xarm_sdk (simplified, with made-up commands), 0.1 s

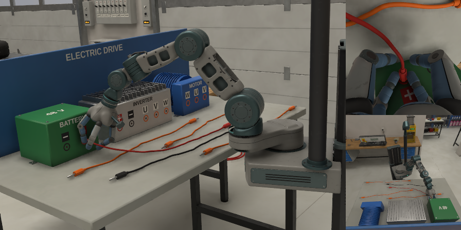R 723 163 907, 48 10 -87, 82 29 49, 35, tips 0 -32 158, 30 0 157, 0 22 157, -25 0 158. Base. Camera -110 1549 1431, 33 -90 -27, -94 -33 -6
arm.set_servo_cartesian([722.6, 163.0, 906.8, 150.5, 3.1, 107.6])
arm.set_gripper_position(188)
arm.move_thumb(0.0, -32.0, 157.8)
arm.move_index(30.3, 0.0, 157.1)
arm.move_middle(0.0, 22.4, 156.6)
arm.move_ring(-24.8, 0.0, 157.7)
base.move(0.0, 0.0, 0.0)

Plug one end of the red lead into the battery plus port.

arm.set_servo_cartesian([722.2, 162.9, 909.2, 150.6, 3.1, 107.5])
arm.set_gripper_position(181)
arm.move_thumb(0.0, -31.6, 157.8)
arm.move_index(29.6, 0.0, 157.0)
arm.move_middle(0.0, 21.1, 156.3)
arm.move_ring(-23.7, 0.0, 157.4)
